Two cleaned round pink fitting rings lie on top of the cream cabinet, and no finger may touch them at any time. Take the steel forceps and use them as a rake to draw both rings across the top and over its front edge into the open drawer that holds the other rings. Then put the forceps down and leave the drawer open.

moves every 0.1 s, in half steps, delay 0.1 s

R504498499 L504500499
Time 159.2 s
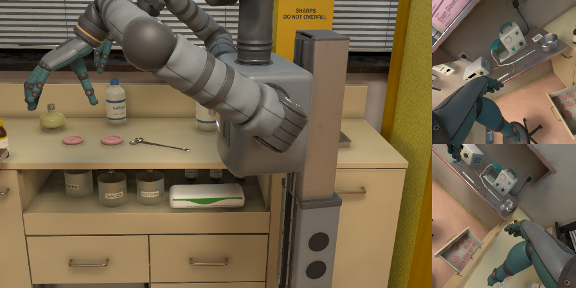C521 R443572575500600500402500479096t515488623i521606624m504606625r487607622l472604602e505560621 L425573500500600500598500521096t515512623i521394624m504394625r487393622l472396602e477534443

Rm500498500
Ri498500500m500481499r500489501l500498501
Ri496500500m500456485r500458494l502476507
Ri495500500m502445462r502437467l506446496
Rm502459456r503450448l507439468
Ri498500500m502483469r502477457l505462455
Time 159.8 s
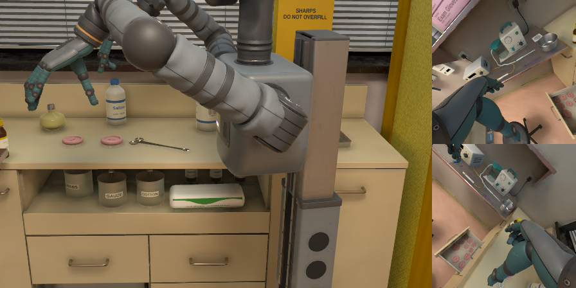C521 R443572575500600500402500479080t515488623i517606624m504561609r488562613l474576609e505560621 L425573500500600500598500521096t515512623i521394624m504394625r487393622l472396602e477534443

Rl501489465
Rm500499494l500500486
R501500497i500499500m500500496r500501495l500501494
R501506504500506500500t500506501i500494501
R499512515500512500500t500511501i500489501
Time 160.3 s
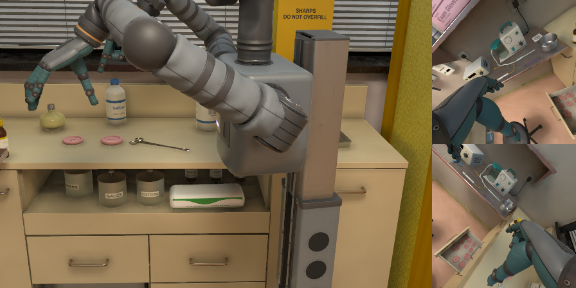C521 R443572575500600500402500479071t515488623i516604624m506544575r490540568l478539561e506560621 L425573500500600500598500521096t515512623i521394624m504394625r487393622l472396602e477534443

R497520527501522502500t500512501i500486498
R496528536500530500500t500511499i500486492
R496532540500534500500t500511493i500486484
R496534540501534502500t500512485i500489485 L501498497
R498534539501534502500t501510484i501490491
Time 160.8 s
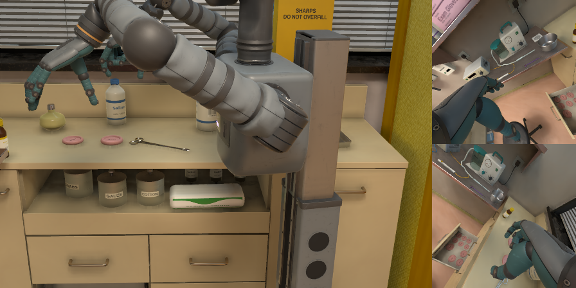C521 R442579583501600500400501501043t515505623i516582616m506544575r490540566l478539560e515557620 L426573500500600500598500521096t515512623i521394624m504394625r487393622l472396602e477534443

R498534539500536500500t501509489i502490498
R499534539500536500500t501512495
R501534536502536499500t501511498i501495500
R501534536502534499500t500504499i500499499
R502534535501534502500t500503498i501493497m500500498r500500498l501500498
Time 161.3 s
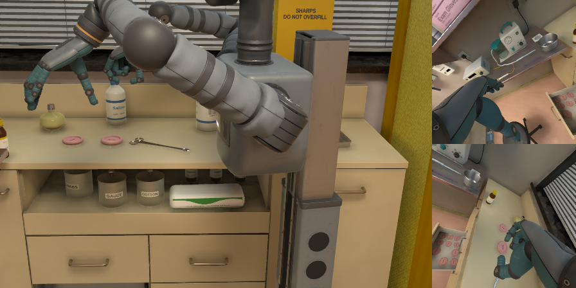C521 R440588594500600500406501535018t517523607i518569608m506544575r490540566l478539560e521554619 L425573500500600500598500521096t515512623i521394624m504394625r487393622l472396602e477534443

R504534533501536502500t500496500i500498500m500500499r500500499l501500500
R506534532502536499500t500502501r500500501 L504500499
R509534529502536499500t500502500i500499500r500500501
R509534529500536500500t501511497i502490496m500500498r500500498l500500498
R510534528500534500500t500501500i499500500m500500501r500500499l500500499
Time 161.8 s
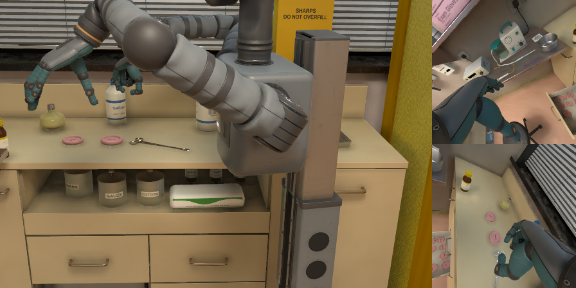C521 R441599604500600500424500565015t517525606i518566607m506544574r490540566l479539560e521551618 L425573500500600500598500521096t515512623i521394624m504394625r487393622l472396602e477534443

R513534525500534500500t501503500i500499500m500500501
R517534522500536500500t500497502i499506503r500500501l500500501
R518532521503536501500i499503501
R520534520503534501500i499503501
R523534517500534500500
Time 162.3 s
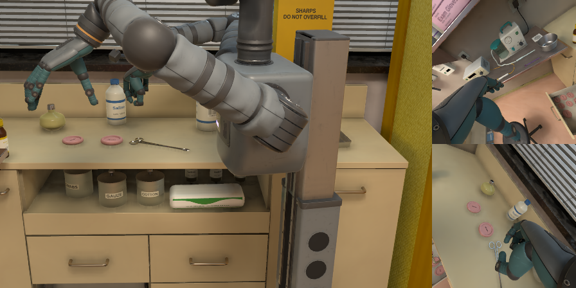C521 R444608612500600500450500587011t518528606i518565608m506544574r490540566l479539559e518551618 L425573500500600500598500521096t515512623i521394624m504394625r487393622l472396602e477534443

R526534514500536500500
R529534510500536500500
R536534506500536500500
R539534502500536500500
R539534501500534500500
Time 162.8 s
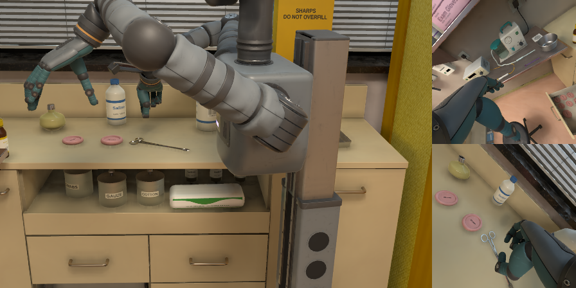C521 R452619615500600500482500598012t517528607i517566608m506544574r490540566l479539559e515552619 L425573500500600500598500521096t515512623i521394624m504394625r487393622l472396602e477534443

R540534500500534500500
R541534502500536500500
R541534502500536500500
R541532502499534498500
R539532501499534498500
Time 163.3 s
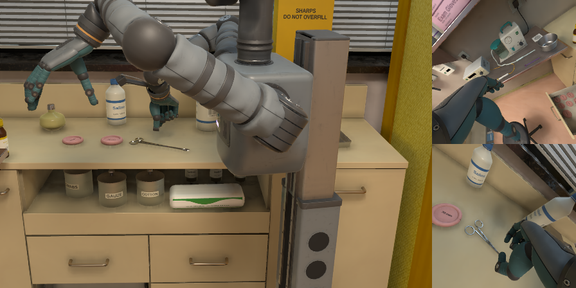C521 R462629616500600500516500599012t517528607i517566608m506544574r490540566l479539559e512553619 L425573500500600500598500521096t515512623i521394624m504394625r487393622l472396602e477534443

R532528501502530499500
R526520501502520499500
R516510498500512500500
hold
hold
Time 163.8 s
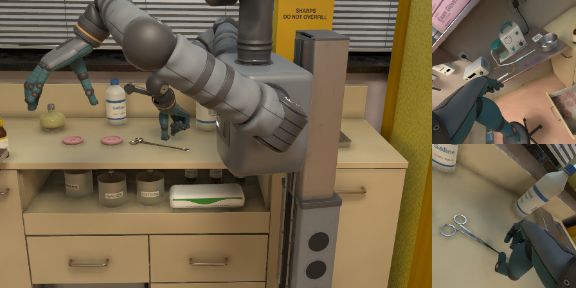C521 R470635617500600500539500592012t517528607i517566608m506544574r490540566l479539559e511554620 L425573500500600500598500521096t515512623i521394624m504394625r487393622l472396602e477534443

hold
R502500499
R502502499t500502500
R502514499t500504499i500496499m500500499
R502526499t500502500i500498500m500500501
R501530497t500504498i501496498m500500499r500500499l500500499
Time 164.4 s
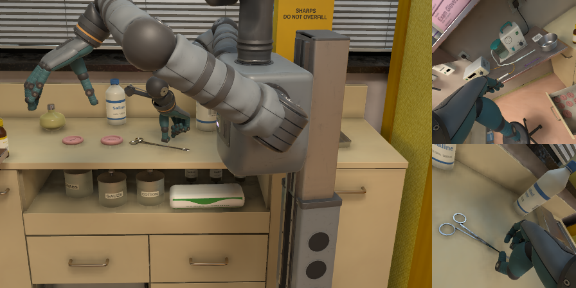C521 R470639617501600500539500592009t517530606i518564607m506544574r490540566l479539559e509555620 L425573500500600500598500521096t515512623i521394624m504394625r487393622l472396602e477534443

R501530497t500500501i500499500m500500501r500500501l501500500
R502524499t500502499i500496499m500500499r500500499l500500499
R502518499t500498501i500501501m500500501r500500501l500500501
R502510499
hold
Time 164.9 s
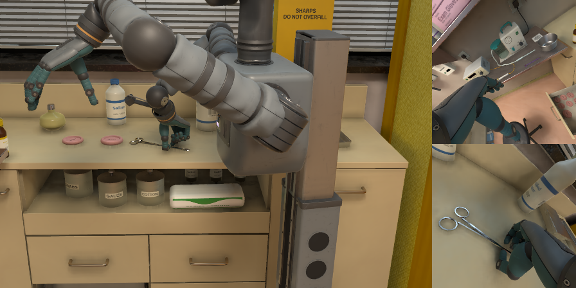C521 R470644617500600501539499592006t517532605i518562606m506543574r490540566l478539559e506558620 L426573500500600500598500521096t515512623i521394624m504394625r487393622l472396602e477534443

Ri499503502
hold
R501506497t500501501i500499502
R501504497t500503501i500497502
hold
R501504497t500504501i500496501
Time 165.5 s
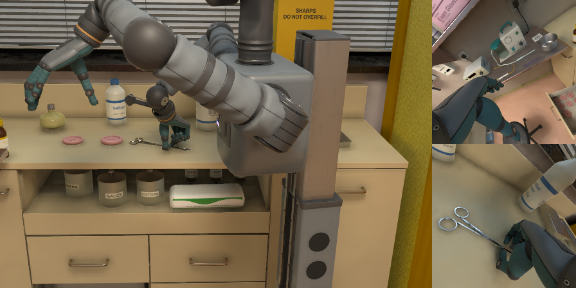C521 R470644617500600501539499592004t517533606i518561607m506543574r490540566l478539560e506558620 L425573500500600500598500521096t515512623i521394624m504394625r487393622l472396602e477534444

Ri500496501
Ri500496501
Rt500502500i500496501
Rt500498500i500499500
Rt501501498i501498498m500500498r500500498l501500498
Rt501503497i501496497m500500497r500500497
Rt501504498m500500497r500500497l501500497
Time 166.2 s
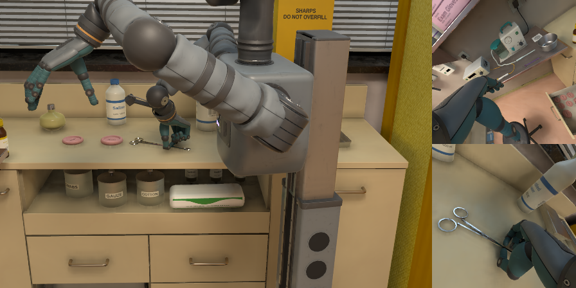C521 R470644617500600501539499592000t518536605i519557606m506544573r490540565l479539559e506558620 L425573500500600500598500521096t515512623i521394624m504394625r487393622l472396602e477534444

Ri500495499m500500497r500500497
Rt500504499m500500497r500500497l501500497
Rm500500497r500500497
Rt501505498m500500497r500500497l500501498
R500502496i501495499m500500497r500500497l500500498
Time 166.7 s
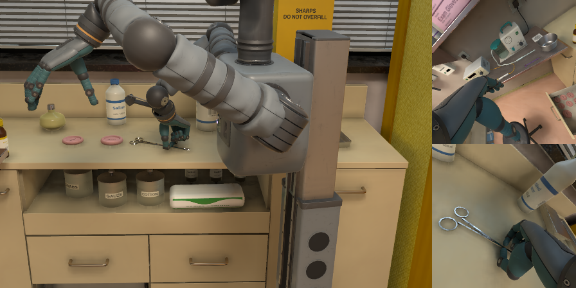C521 R470644617500600501539499592000t518536605i519557606m506544568r490540561l479539555e506558620 L425573500500600500598500521096t515512623i521394624m504394625r487393622l472396602e477534443

R500496496
R500486496m500500497r500501498l500501498
R501478497e515498501
R502468499500498500500t500506497i501494497m500501498r500501498
R498450501502488495500
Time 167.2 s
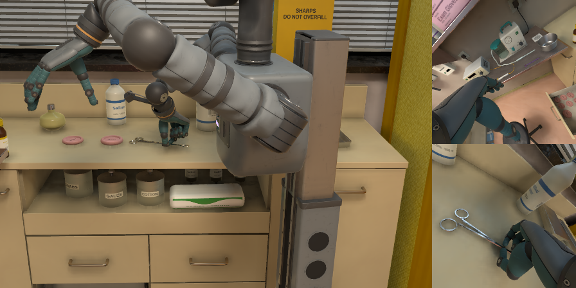C521 R469640617500600500539500592000t518536606i519556608m506544564r490541558l479541552e508557620 L425573500500600500598500521096t515512623i521394624m504394625r487393622l472396602e477534443

R493432503505480492500m500501499r499501499l500501499
R489422504508476488500
R488420507508472486500
R484432508508470486500r500502499e504478494
R479444512510470488500e493470492
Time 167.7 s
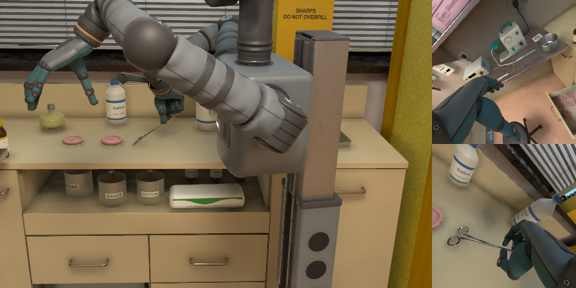C521 R467621619510599507518491598000t518536606i519556608m506545563r490541556l478542551e513553619 L425573500500600500598500521096t515512623i521394624m504394625r487393622l472396602e477534443

R473462514510472488500e482474492
R468476516508470486500e478480491
R464484518508468486500e476486494
R464486518510470488500e478494498
R464486518510470488500
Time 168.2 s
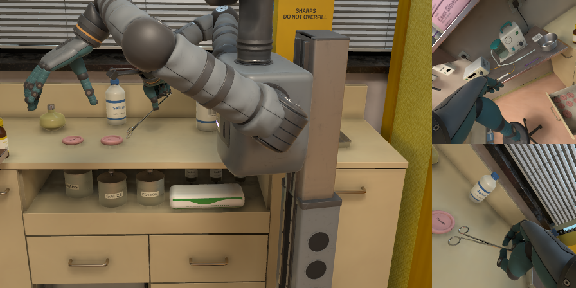C521 R457612624520596521484482597000t518536606i519556608m506545563r490543556l478542551e508546617 L425573500500600500598500521096t515512623i521394624m504394625r487393622l472396602e477534443

R466486517510470486500
R466486517510468486500
R464486518508468488500
R464484518508470488500
R466486517510470488500
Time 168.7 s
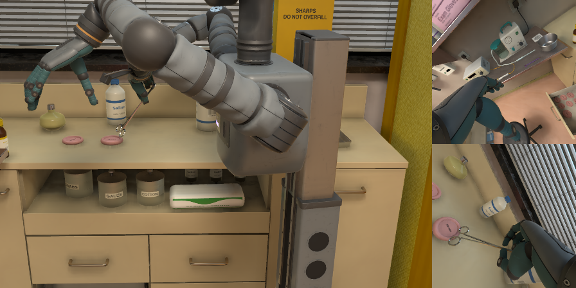C521 R447609630524591535456478587000t518536606i519556608m506545563r490543556l478542551e505546617 L425573500500600500598500521096t515512623i521394624m504394625r487393622l472396602e477534443

R466486517510468486500
R464486518508468486500e494508502
R466486517508470488500e495510504
R466486517510470488500
R466484517510468488500
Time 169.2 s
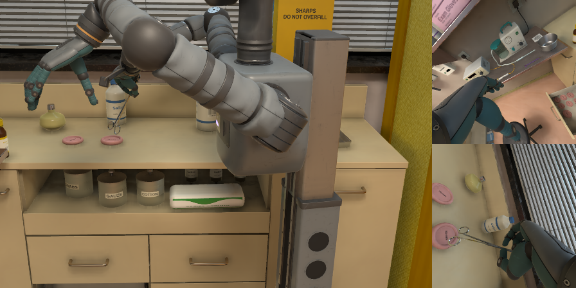C521 R436605636523583551428480566000t518536606i519556608m506545563r490543556l478542551e503547617 L425573500500600500598500521096t515512623i521394624m504394625r487393622l472396602e477534443

R465486515508468486500
R471488513508470486500
R476494511510470488500
R484500508510470488500
R489504506508468486500
